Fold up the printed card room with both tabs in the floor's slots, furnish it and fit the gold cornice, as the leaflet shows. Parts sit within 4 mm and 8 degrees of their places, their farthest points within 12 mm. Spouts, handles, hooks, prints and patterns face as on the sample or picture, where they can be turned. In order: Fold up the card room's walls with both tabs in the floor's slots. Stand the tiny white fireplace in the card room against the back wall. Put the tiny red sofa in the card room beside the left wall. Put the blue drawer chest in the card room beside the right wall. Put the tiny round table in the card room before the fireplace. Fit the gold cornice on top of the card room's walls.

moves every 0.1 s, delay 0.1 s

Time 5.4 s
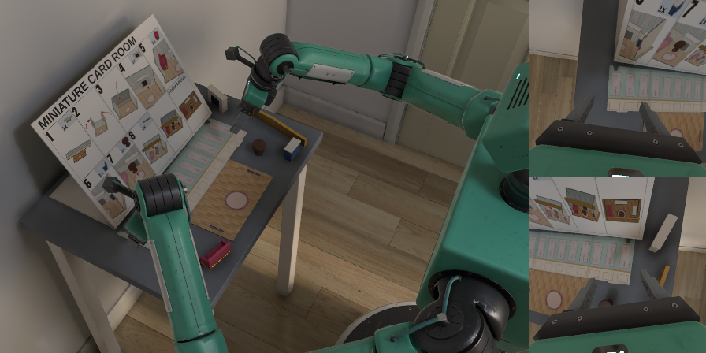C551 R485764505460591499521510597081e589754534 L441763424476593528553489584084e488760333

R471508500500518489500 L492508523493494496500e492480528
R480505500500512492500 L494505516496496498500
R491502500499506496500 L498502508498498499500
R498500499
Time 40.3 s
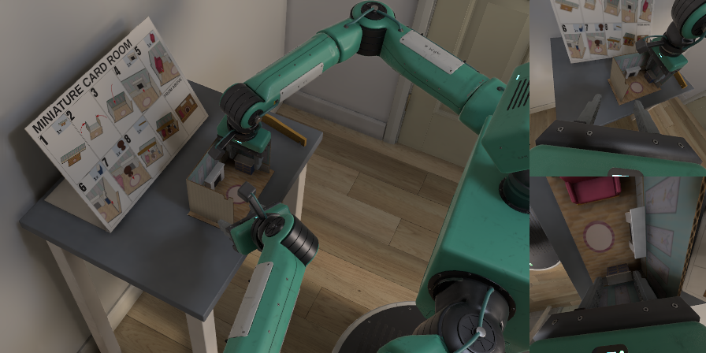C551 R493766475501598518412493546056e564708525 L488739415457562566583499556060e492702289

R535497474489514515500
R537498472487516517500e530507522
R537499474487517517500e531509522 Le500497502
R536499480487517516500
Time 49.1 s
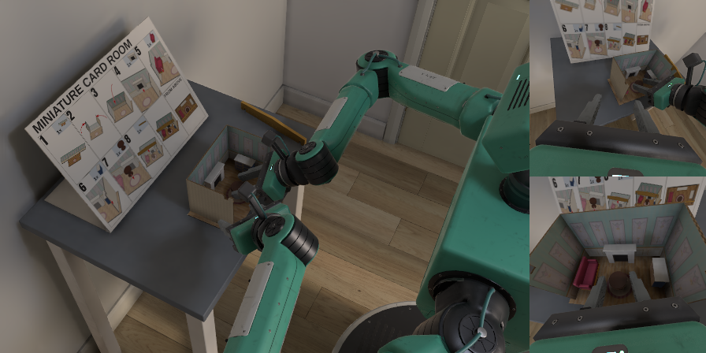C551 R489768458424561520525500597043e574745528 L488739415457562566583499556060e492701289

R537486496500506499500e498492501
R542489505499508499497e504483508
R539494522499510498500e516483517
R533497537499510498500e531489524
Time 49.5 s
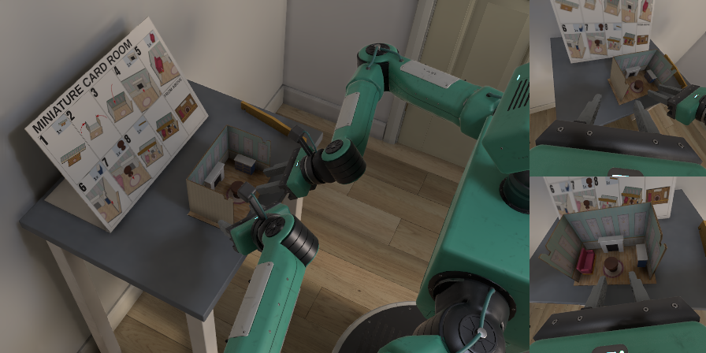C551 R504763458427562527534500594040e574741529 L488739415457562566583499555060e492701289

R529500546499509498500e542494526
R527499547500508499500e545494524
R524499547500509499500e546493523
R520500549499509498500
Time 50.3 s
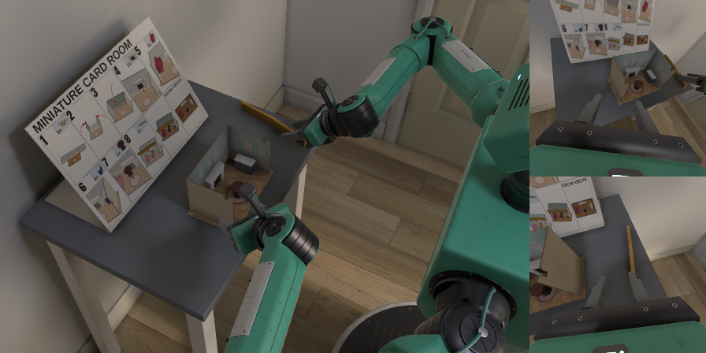C551 R517763501439566544559500581040e609734548 L488739416457562566583500556060e492701289

R485499534499506499500e505492502
R490499522500504500500e502496501
R496499510
R499499503
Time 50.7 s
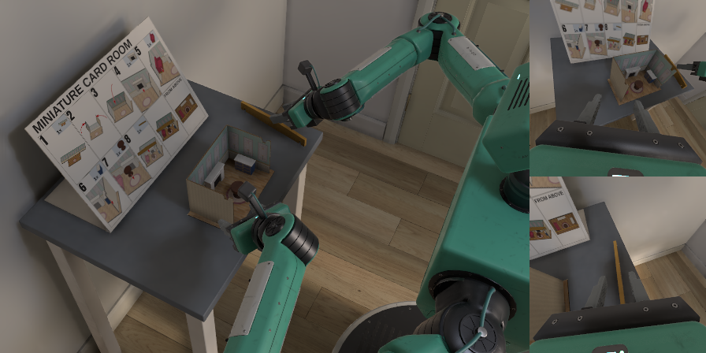C551 R512763511443567548564500577040e611732548 L488739416457562566583500556060e492701289

R501499500500500500500
R501499499
R500500500500500500495
R496507502
R493515505
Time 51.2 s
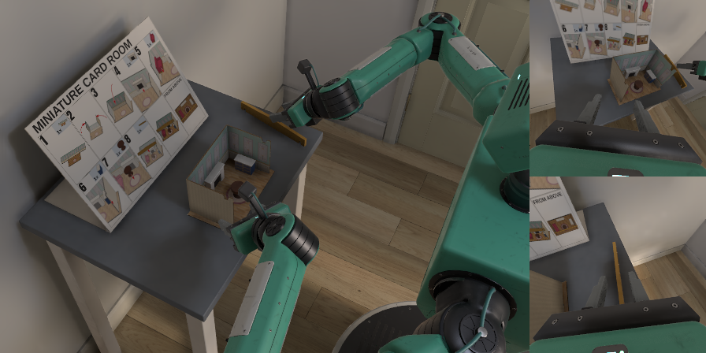C551 R512763512443567548564500577035e611732548 L488739416457562566583500556060e492701289

R491520507
R492521507
R494516505
R497509503
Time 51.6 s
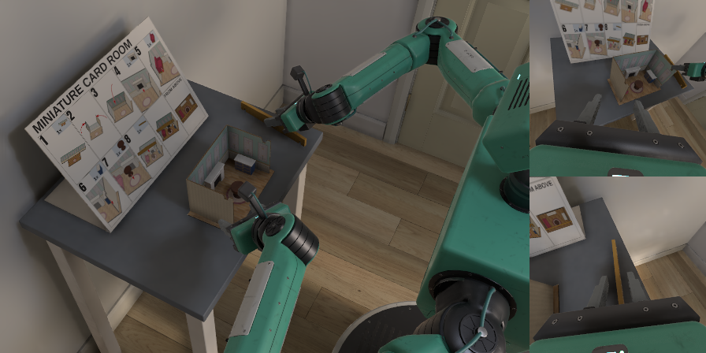C551 R508771514443567548564500577035e611735548 L488739416457562566583500556060e492701289

hold
R500500500
R501499499500500500465
hold
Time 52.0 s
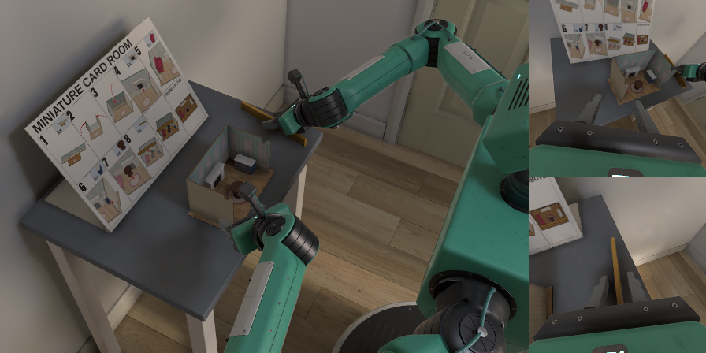C551 R507773515443567548564500577035e611736547 L488739416457562566583500556060e492701289

hold
hold
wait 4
R500499499
hold
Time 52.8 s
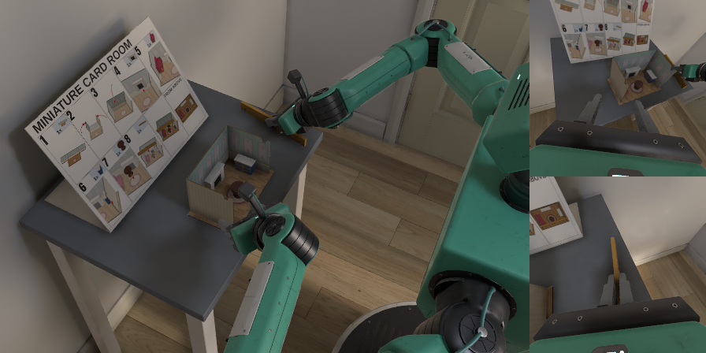C551 R507774515443567548564500577007e611736547 L488739416457562566583500556060e492701289

hold
hold
R501490500500499500500
R500479499500496500500
R499466497500487500500
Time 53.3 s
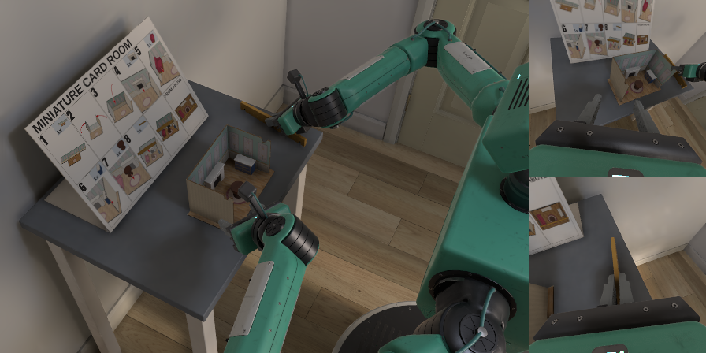C551 R507772515443567547563500577007e611736547 L488739416457562566583500556060e492701289

R499458496500478500500e524475508
R499453496500473501500e531473508
R499453494500471501500e528477505
R497456488500471500500e521481504
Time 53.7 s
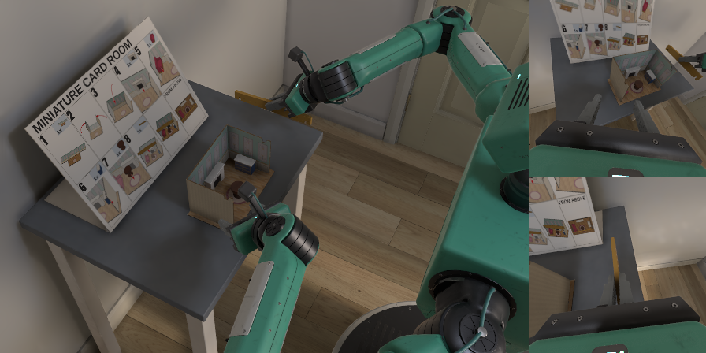C551 R506756514432567530540499591007e619727550 L488739416457562566583500556060e492701289

R495463481500471500500e510484502
R492475470500471501500
R489486460499471501500
R487493453500471500500
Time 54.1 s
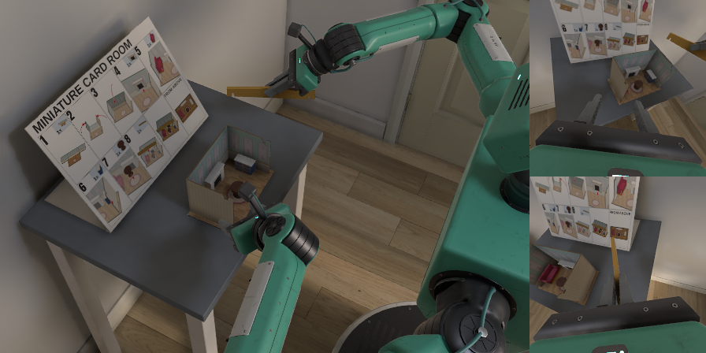C551 R504741504426567496494500600007e623720551 L488739416456562566583500556060e492701289

R487498450500471500500
R488499449500471500500
R489499449500471500500e464504493
R489499450500471500500e461505491
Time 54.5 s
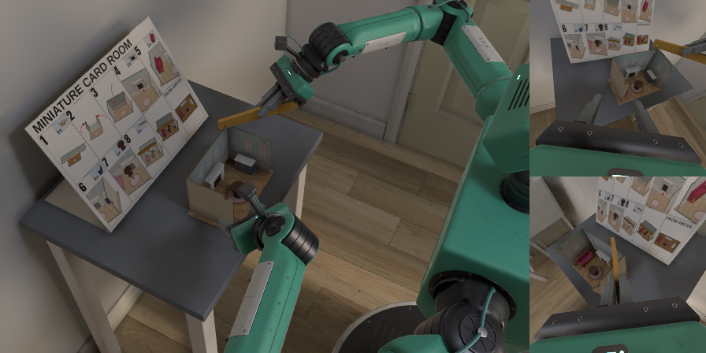C551 R499740486433567469458500591007e613722550 L488739416456562566583500556060e492701289

R489500450500471501500e458508488
R490500451500471501500e455508485
R491500454500472500500
R494502465500478500500
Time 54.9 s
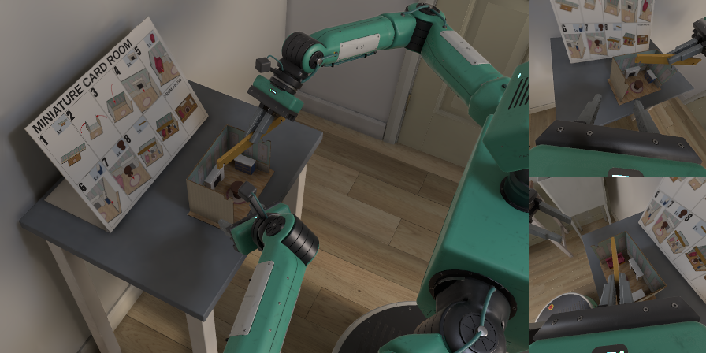C551 R494740464451567444424500565007e596724545 L488739416457562566583500556060e492701289

R497504478500485501500
R500503490500492501500
hold
hold
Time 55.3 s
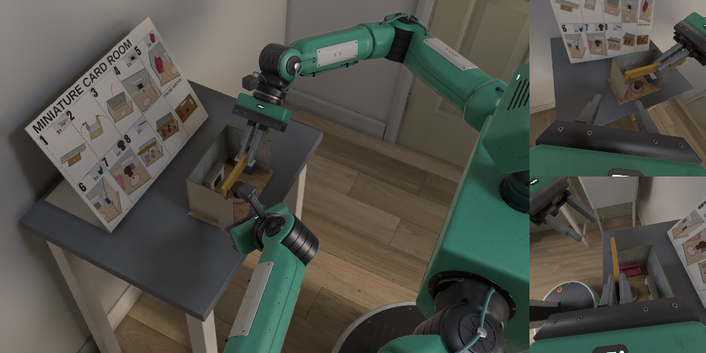C551 R492742454467567434411500545007e586727540 L488739416457562566583500556060e492701289

hold
hold
hold
R501500501
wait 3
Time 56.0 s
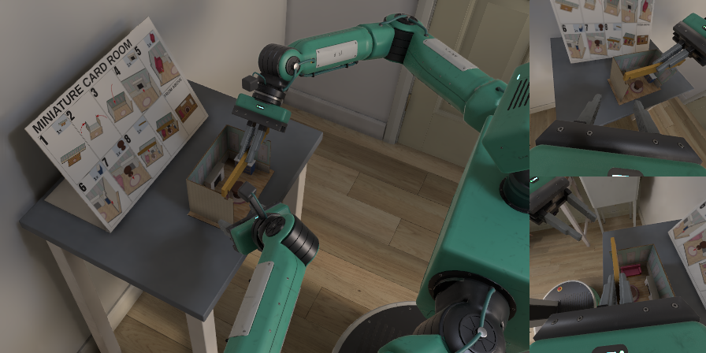C551 R492742454467567434411500545007e586727540 L488739415457562566583500556060e492701289

R501500500
R500502499500500499500
R500504499
R500505499501499499500
R501505500
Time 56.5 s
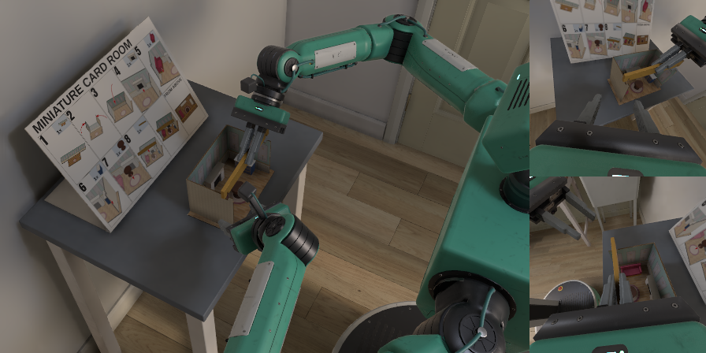C551 R492744454467568434411501545007e585727540 L488739415457562566583500556060e492701289

R501505500500500500500
R501505500
R501505499
R501505499
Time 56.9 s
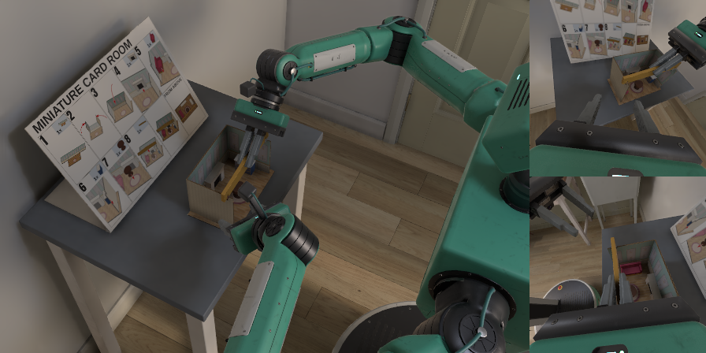C551 R492746454468568434410501545007e586729540 L488739416457562566583500556060e492701289

R501505500
R502505500
R502505500
R501505500
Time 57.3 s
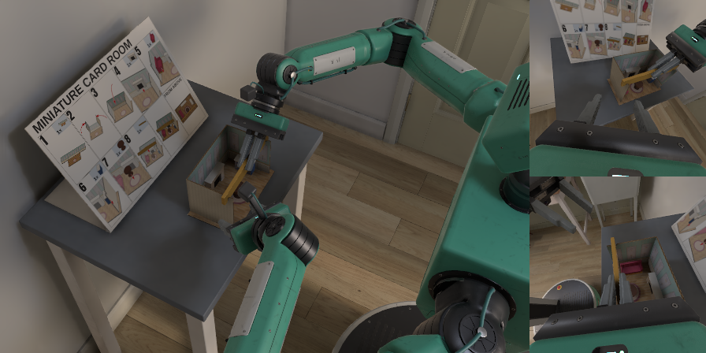C551 R492749454468568434410501544007e586730539 L488739416457562566583500556060e492701289

R501505500
R501503500
R501500500
R501499500
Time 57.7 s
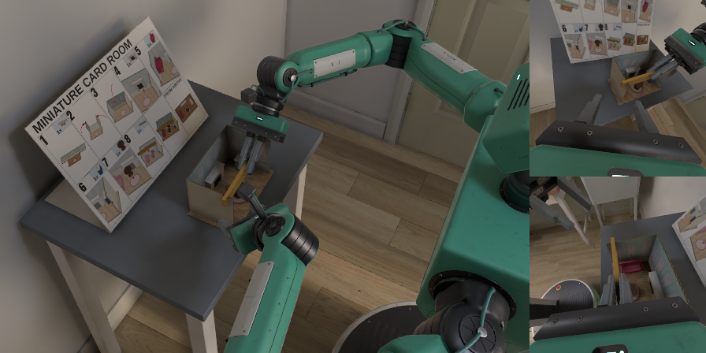C551 R492750454468568434410501544007e586731540 L488739415457562566583500556060e492701289

hold
hold
R501499500500500500517
hold
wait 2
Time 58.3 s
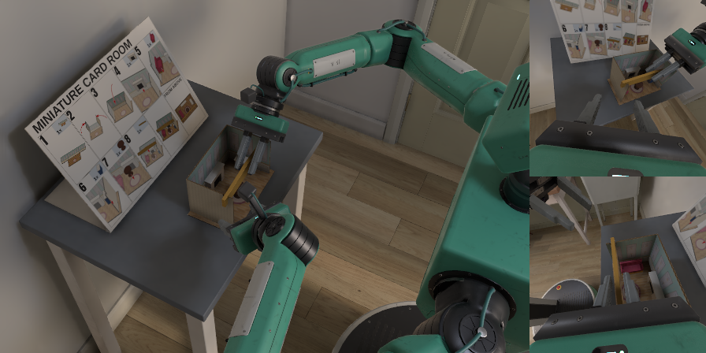C551 R492750454468568434410501544024e586731540 L488739416457562566583500556060e492701289

R502495501
R503487504
R505479508
R507474510501501500500
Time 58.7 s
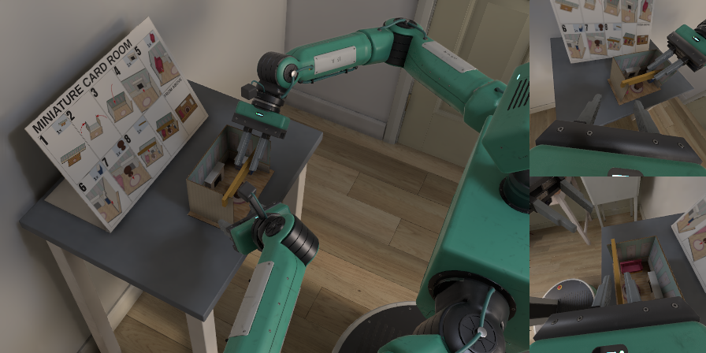C551 R493747455468568434410501544024e587730540 L488739416457562566583500556060e492701289

R513474515501506500507
R522477521500513500500
R529480527500519500506
R531482529500521500500
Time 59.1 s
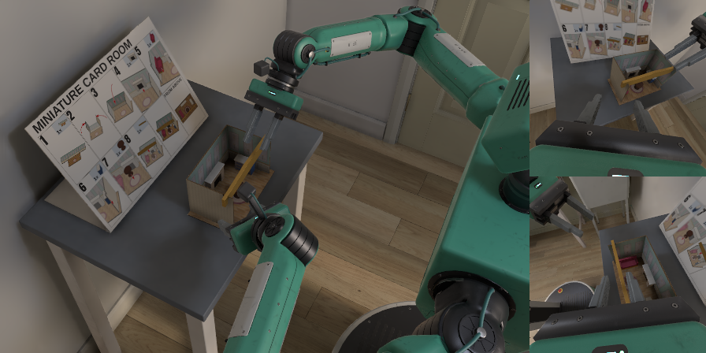C551 R499737463460568439417501556037e594725544 L488739415457562566583499555060e492701289

R526485525500518500503
R519489518500513500500e529489507
R511493510500508500500
hold
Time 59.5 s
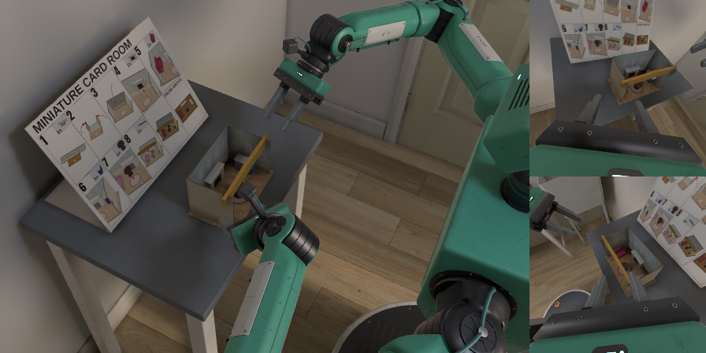C551 R508731472446568450433501574040e611719550 L489739416457562566583500556060e492701289

R501499500
hold
hold
hold
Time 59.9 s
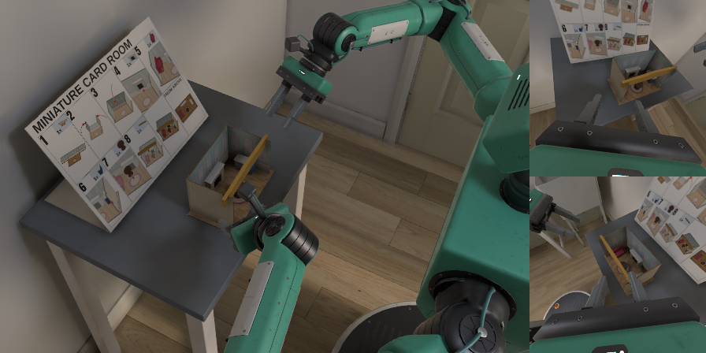C551 R509731473445568451434501575040e613718550 L488739416457562566583500556060e492701289

hold
R501499499
hold
hold
